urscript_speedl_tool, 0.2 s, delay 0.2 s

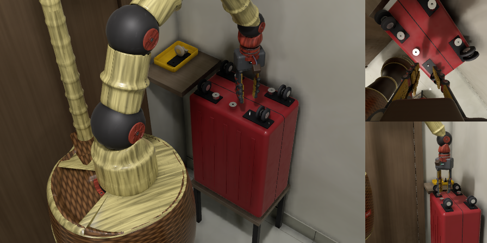R 163 1109 1287, 0 100 0, 98 0 22, 39. Camera 1206, -4 69 72, 100 5 0

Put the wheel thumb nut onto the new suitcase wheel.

speedl(in_tool([0.088, -0.022, 0.080, 0.01, -0.01, -0.92]), a=5)
rq_move(180)
